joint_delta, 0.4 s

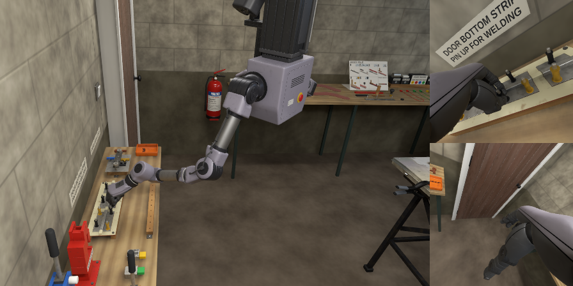R joints 2 62 133 47 -81 37, 455 -395 1216, 0 0 -100, 100 0 0, 96, tips 15 -12 123, 26 105 124, 5 106 125, -16 106 122, -40 102 103. L joints -1 28 70 -16 -42 73, 451 590 896, 16 10 -98, -56 -81 -17, 0, tips 16 -43 122, 22 -61 126, 5 -47 122, -12 -43 55, -28 -40 51. Torso joints 793. Base. Camera -654 1324 1892, 53 -71 -46, -78 -62 5

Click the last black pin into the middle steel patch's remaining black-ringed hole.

R497509501504506505500 L501497492500500502500t504474486i498522491m500509495r500500500l500500500 T499 B500500500
